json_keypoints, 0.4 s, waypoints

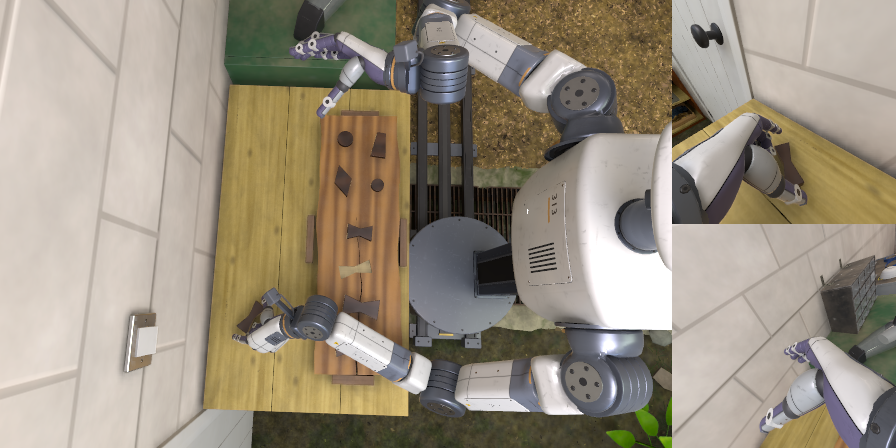R 538 -251 1280, 82 35 -45, 40 -92 1, 96, tips 15 -12 123, 21 106 124, 4 106 125, -13 107 122, -28 104 102. L 684 159 909, 48 -35 -81, -58 -81 1, 66, tips 15 9 124, 15 -102 125, 7 -43 74, -10 -41 66, -22 -39 59. Base. Camera 490 116 1974, 0 -17 -98, -100 -2 1
{"right": {"points": [439.6, -293.4, 1333.6, 514.7, -197.6, 1279.2, 561.1, -304.0, 1279.8], "thumb": [15.0, -12.0, 123.1], "index": [21.1, 105.7, 124.2], "middle": [4.0, 106.3, 125.3], "ring": [-12.5, 106.7, 121.6], "little": [-28.1, 104.4, 102.2]}, "left": {"points": [626.6, 201.0, 1005.7, 658.7, 124.2, 909.0, 708.8, 194.4, 908.4], "thumb": [14.8, 8.5, 123.7], "index": [14.7, -102.3, 124.7], "middle": [6.5, -43.2, 74.3], "ring": [-9.7, -40.7, 65.9], "little": [-21.6, -39.0, 59.1]}, "base": [0.0, 0.0, 0.000]}

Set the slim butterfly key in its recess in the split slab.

{"right": {"points": [439.1, -293.3, 1333.5, 514.2, -197.6, 1279.2, 560.6, -303.9, 1279.8]}, "left": {"points": [627.9, 200.4, 986.3, 660.2, 123.7, 889.7, 710.7, 193.7, 889.6], "thumb": [14.7, 8.4, 123.8], "index": [14.7, -102.9, 124.5], "middle": [6.5, -43.4, 73.5], "ring": [-9.8, -40.8, 65.2], "little": [-21.4, -39.1, 59.2]}, "base": [0.0, -0.1, 0.000]}
